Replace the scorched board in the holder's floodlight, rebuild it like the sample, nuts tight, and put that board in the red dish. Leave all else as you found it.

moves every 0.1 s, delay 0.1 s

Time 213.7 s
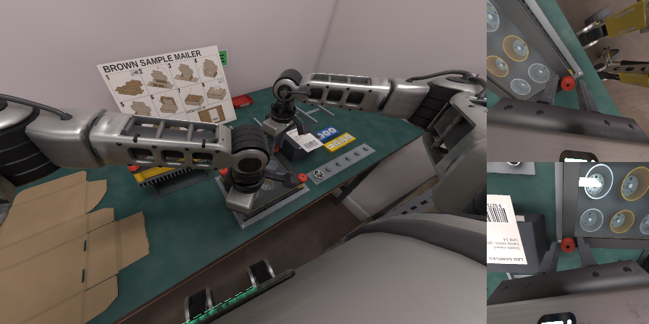C550 R527602345500600500438500422036e591540313 L502602292500600500478500402036e432533281 E477550

R500500500500440501500 L500500500500439500500
R500500500500440500500 L500500500500440500500e500502500
R500500500500440500500 L500500500500440500500
R500500500500440500500 L500500500500439499500
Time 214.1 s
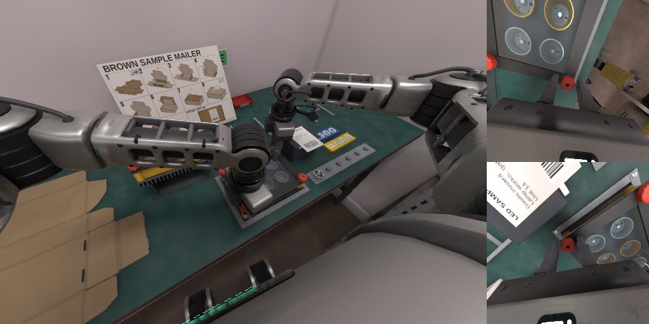C550 R527602345500600500521500402036e591539313 L502602292500600500563500422036e432534281 E477550

R500500500500440500500 L500500500500439499500e497504499
R500500500500440500500 L500500500500439500500
R500500500500440500500 L500500500500440500500e501502500
R500501500500440500500 L500501500500440500500
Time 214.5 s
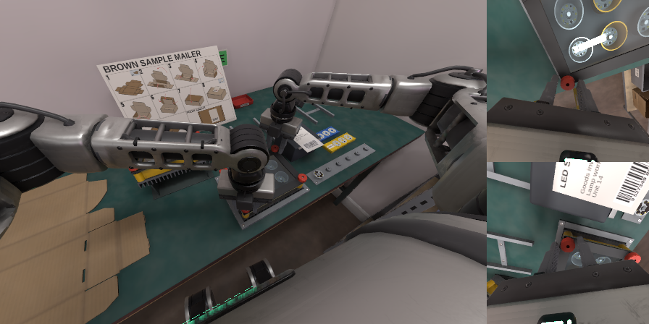C550 R527602346500600500589500455036e591539313 L502602292500600500600500501036e431536281 E477550

R500500500500440500500e499497501 L500500500500439500500
R500500500500440500500 L500500500500439500500
R500500500500444500500 L500500500500444500500e498504499
R500500500500465500500 L500500500500465499500
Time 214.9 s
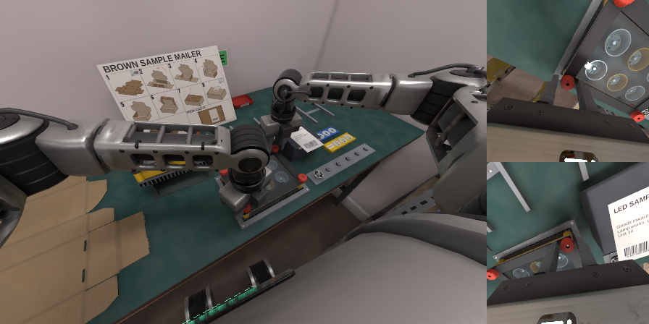C550 R527602346500600500591500541036e591538313 L502602292500600500561500579036e431538280 E477550

R500500500500487500483 L500500500500487500483
R500500500 L500500500500498500500
hold
hold
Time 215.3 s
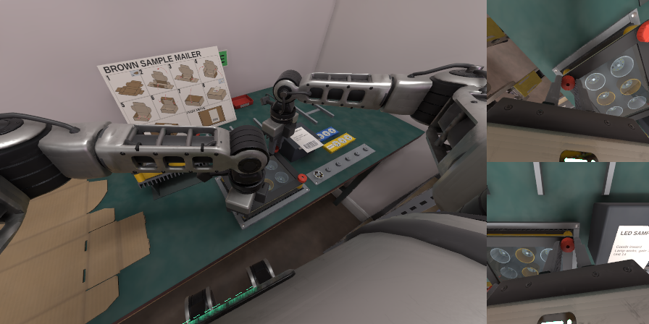C550 R527603346500600500573500568024e591538313 L502603292500600500534500594025e431539280 E477550

R500500500500505500500 L500500500500504500500
R500500500500525500500 L500500500500525500500
R500500500500547500500 L500500500500547500500
R500500500500558500500 L500500500500558500500e500493501
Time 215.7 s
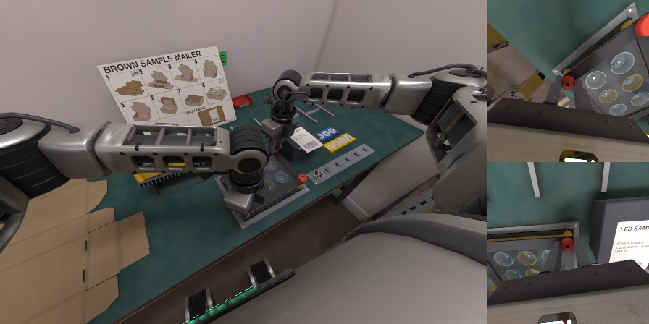C550 R527603346500600500583500556024e591539313 L502603292500600500548500588025e431539280 E477550

R500500500500560500500e501498500 L500500500500560500500
R500500500500561500500 L500500500500561500500
R500500500500561500500 L501500500500561500500
R500500500500560500500 L501500500500560500500
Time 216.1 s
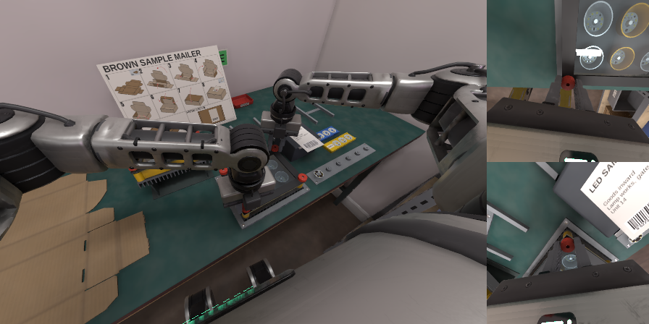C550 R527602345500600500596500472024e591538313 L502602292500600500598500520025e431536281 E477550

R500500500500560500500 L501500500500560500500e502493501
R500500500500561500500 L501500500500561500500
R500500500500561500500 L501500500500561500500
R500500500500560500500 L501500500500560500500
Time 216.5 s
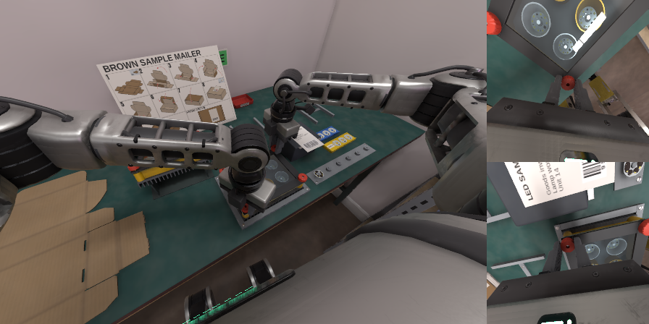C550 R527602346500600500538500407024e591539313 L502602292500600500577500436025e432534281 E477550

R500500500500560500500 L501500500500560500500
R500500500500560500500e500499500 L501500500500561500500e501495500
R500500500500560500500 L501500500500561500500
R500500500500561500500 L501500500500560500500
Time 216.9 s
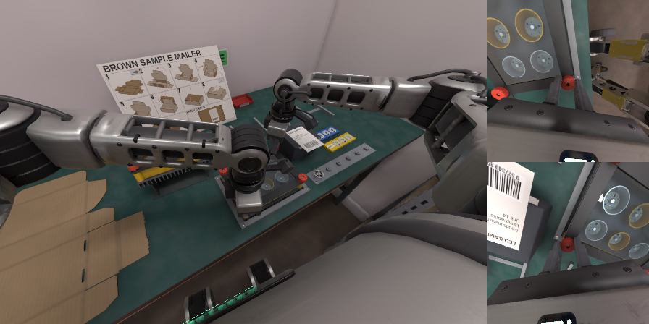C550 R527602346500600500452500412024e591540313 L502602292499600500498500400025e432533281 E477550

R500500500500561500500 L501500500500560500500
R500500500500560500500 L501500500500561500500e501495501
R500500500500560500500e500501500 L501500500500561500500
R500500500500561500500 L501500500500560500500
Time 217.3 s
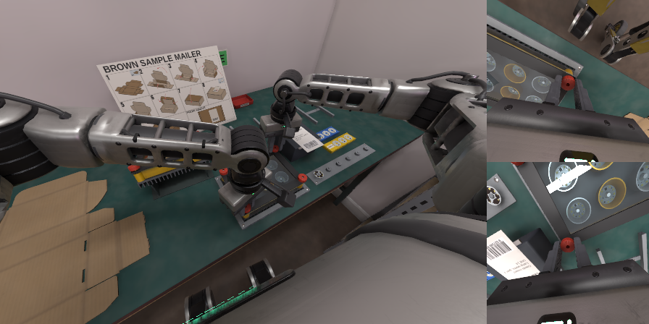C550 R527602346500600500401500483024e591541313 L502602292500600501421500439025e432531281 E477550

R500500500500561500500 L501500500500560500500
R500500500500560500500 L501500500500561500500
R500500500500560500500 L501500500500561501500
R500500500500560500500e500500500 L501500500500560501500
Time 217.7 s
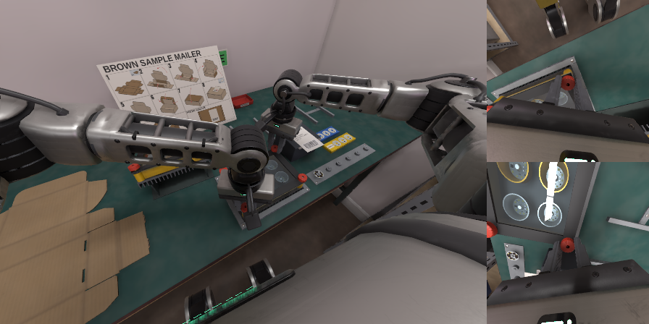C550 R527602346500600500419500558024e591542313 L502602292500600500401500513025e432531281 E477550

R500500500500557500500 L500500500500556500500
R500500500500536500500 L500500500500536500500
R500500500500513500500
L500500500500502500500
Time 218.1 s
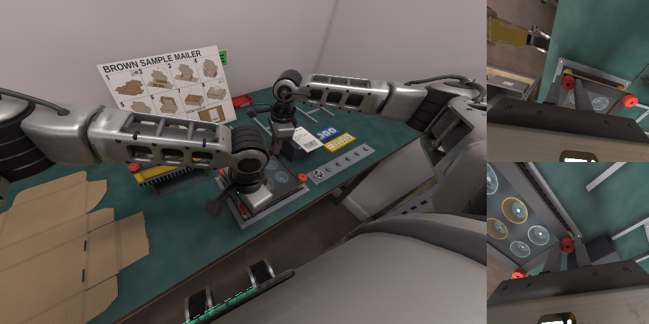C550 R527602346500600500491500600024e591543313 L502602292500600500445500584025e432531281 E477550

hold
R500500500500496500512 L500500500500496500512
R500500500500475500500 L500500500500475500500e501497501
R500500500500453500500 L500500500500453500500
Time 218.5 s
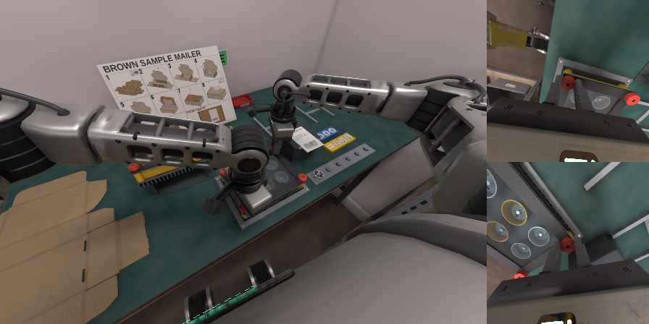C550 R527602346500600500490500600026e591543313 L502602292500600500445500584036e432531281 E477550

R500500500500442500500 L500500500500442500500
R500500500500440500500 L500500500500440500500
R500500500500439500500 L500500500500439500500e500501500
R500500500500439500500 L500500500500439500500
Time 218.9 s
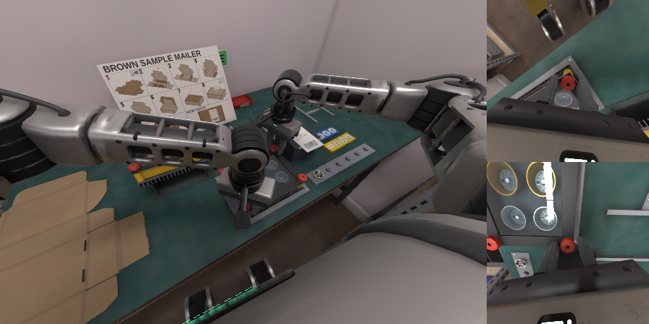C550 R527602346500600500431500572036e591542313 L502602292500600500405500532037e432532281 E477550

R500500500500440500500e500495501 L500500500500440500500
R500500500500440500500 L500500500500440500500
R500499500500440500500 L500500500500439500500e500501500
R500500500500439500500 L500500500500439500500
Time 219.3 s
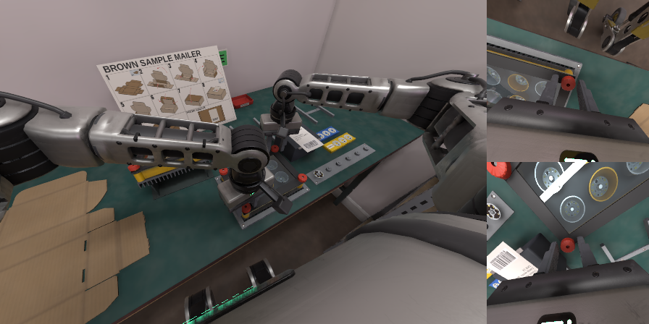C550 R527602346500600500402500480036e591541313 L502602292500600500423500437037e432533281 E477550

R500500500500439501500 L500500500500440500500
R500500500500440500500 L500500500500440500500e500501500
R500500500500440500500 L500500500500439500500
R500500500500439500500 L500500500500439500500
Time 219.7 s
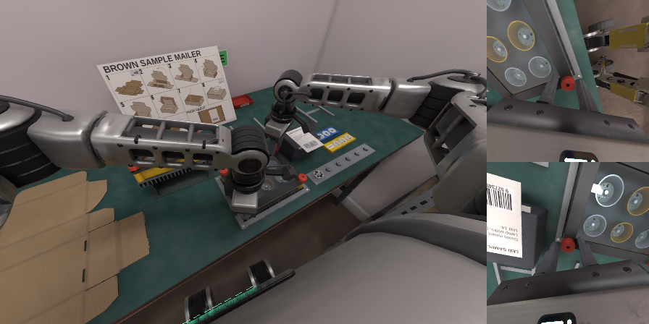C550 R527603346500600500455500411036e591540313 L502603292500600500502500400037e432533281 E477550

R500500500500440500500 L500500500500440500500
R500500500500440500500e499496501 L500500500500440500500e499502500
R500500500500439500500 L500500500500440500500
R500500500500439500500 L500500500500439500500
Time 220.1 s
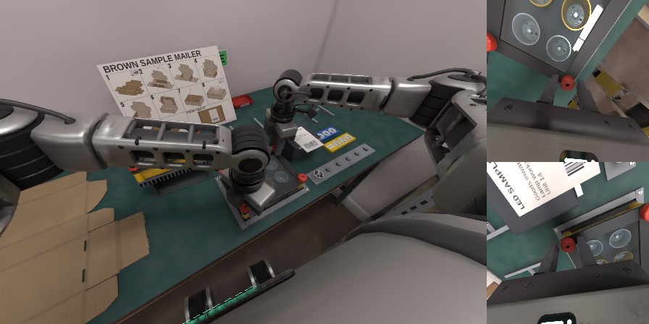C550 R527603345500600500541500409036e591540313 L502602292500600500579500439037e432535281 E477550

R500501500500440500500 L500500500500439499500e497505499
R500500500500440500500 L500500500500440499500
R500500500500440500500 L500500500500440500500e500501500
R500500500500439500500 L500500500500440500500
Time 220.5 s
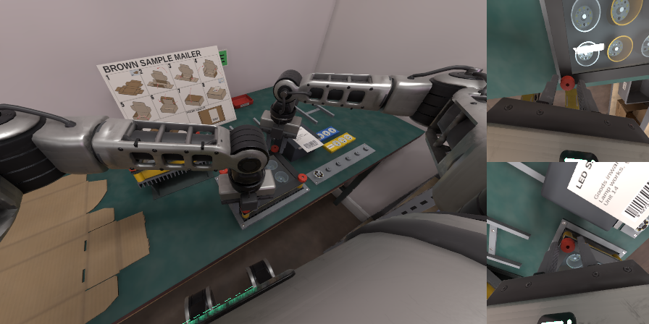C550 R527603346500600500597500476036e591539313 L502602292500600500597500524037e431537280 E477550

R500500500500439500500 L500500500500440500500
R500500500500444500500e499497501 L500500500500443500500
R500500500500465500500 L500500500500464500500
R500499500500487500483 L500500500500487500483
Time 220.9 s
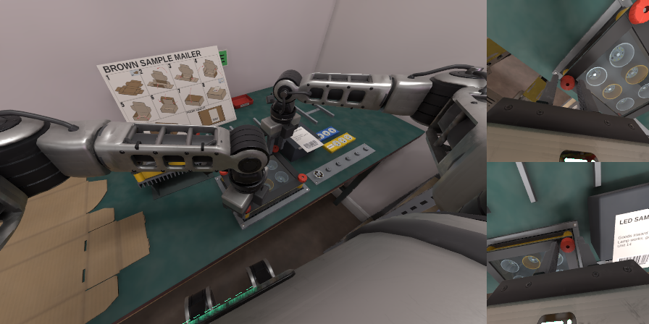C550 R527603345500600500581500559036e591538313 L502603292500600500544500590037e431539280 E477550

R500500500
hold
hold
R500500500500504500500 L500500500500504500500
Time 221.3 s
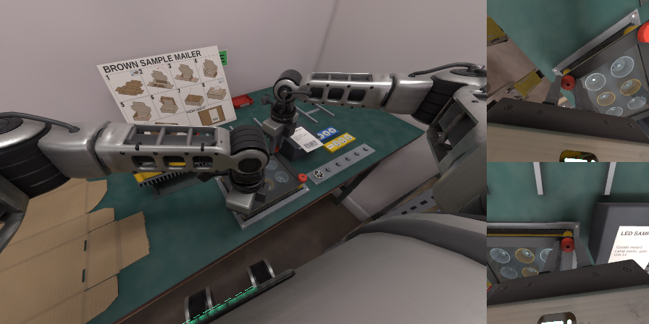C550 R527603346500600500573500568025e591538313 L502602292500600500533500594025e431539280 E477550

R500500500500525500500 L500500500500525500500
R500500500500547500500 L500500500500548500500e501493501
R500500500500558499500 L500500500500558500500
R500500500500560499500 L500500500500560500500
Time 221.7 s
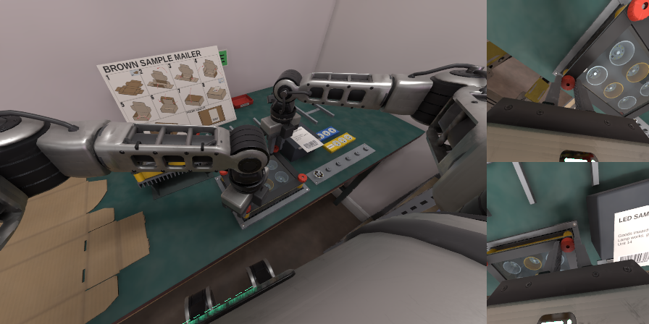C550 R527602346500600500592500538025e591538313 L502602292500600500564500577025e431538280 E477550

R500500500500561500500e500500500 L500500500500560500500
R500500500500561500500 L500500500500560500500
R500500500500560500500 L501500500500561500500
R500500500500560500500 L501500500500561500500e502493501
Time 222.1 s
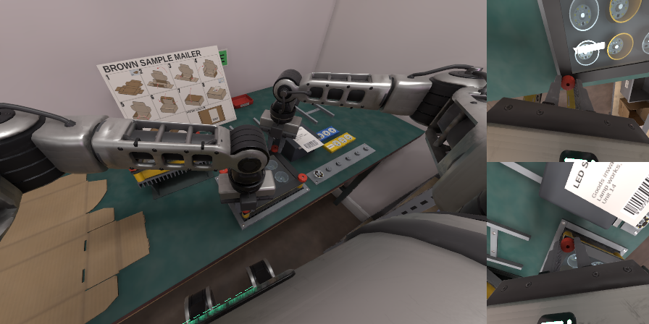C550 R527602346500600500587500451025e591539313 L502602292500600500600500499025e431536281 E477550

R500500500500560500500 L501500500500560500500
R500500500500561500500 L501500500500560500500
R500500500500561500500e500499500 L501500500500561500500
R500500500500560500500 L501500500500561500500
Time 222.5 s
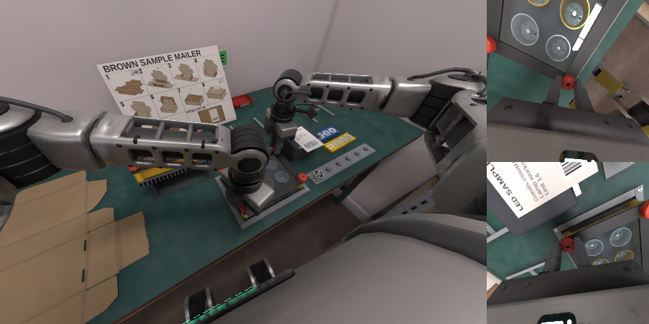C550 R527602346500600500517500401025e591540313 L502602292500600500561500421025e432534281 E477550

R500500500500560500500 L501500500500560500500
R500500500500561500500 L501500500500560500500e503495501
R500500500500561500500e500501500 L501500500500561500500
R500500500500560500500 L501500500500561500500
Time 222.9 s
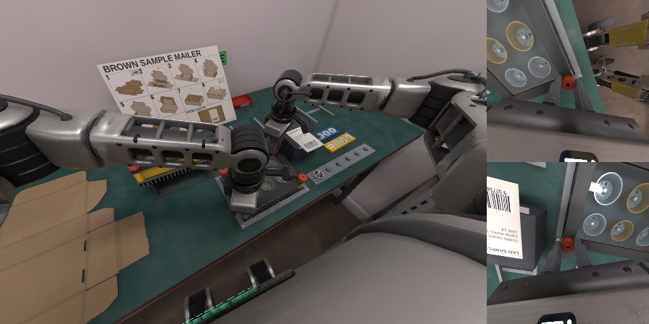C550 R527602346500600500434500425025e592540313 L502602292500600500477500403025e432532281 E477550

R500500500500560500500 L501500500500561500500
R500500500500560500500 L501500500500560500500
R500500500500560500500 L501500500500560500500
R500500500500561500500 L501500499500561500500
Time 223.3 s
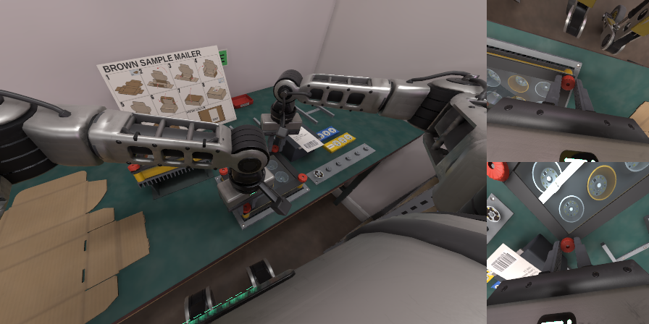C550 R527602346500600500400500494025e592541313 L502602292500600500414500448025e432532281 E477550

R500500500500561500500e499498501 L501500499500561500500e501496500
R500500500500560500500 L501500499500560500500
R500500500500560500500 L501500499500560500500
R500500500500557500500 L500500500500557500500
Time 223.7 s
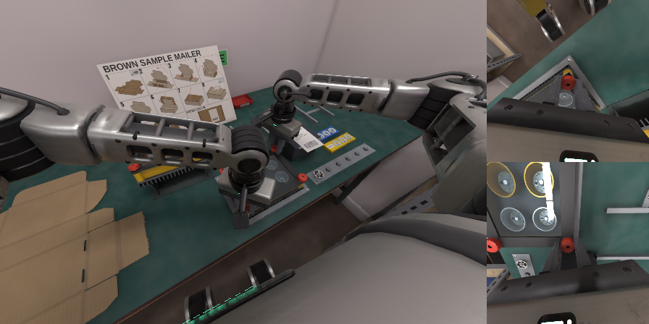C550 R527603346500600500441500581025e591542313 L502602292500600500410500544025e432531281 E477550

R500500500500536500500 L500500500500536500500
R500500500500513500500 L500500500500513500500
hold
hold
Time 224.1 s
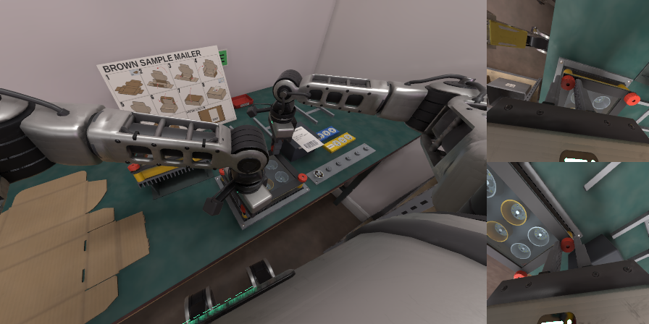C550 R527603346500600500491500600025e591543313 L502602292500600500446500584025e432531281 E477550

R500500500500475500511 L500500500500475500511e501497501
R500500500500450500500 L500500500500450500500
R500500500500440500500 L500500500500440500500
R500500500500440500500 L500500500500440500500
